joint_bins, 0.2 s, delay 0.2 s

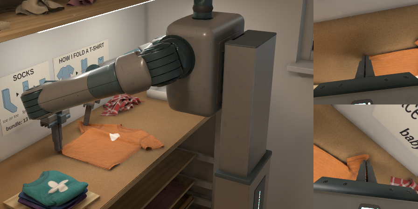R joints 68 30 -91 82 -122 67 29, 719 -180 25, 27 0 -96, 48 -87 14, 4. L joints 69 19 -90 76 -109 79 59, 658 81 25, 0 0 -100, 0 -100 0, 2. Torso joints 799. Base. Camera -540 1322 892, 47 -80 -37, -87 -50 -1

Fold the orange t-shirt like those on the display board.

128 128 128 128 129 128 128 27 128 128 128 128 128 128 127 26 128 128 128 128
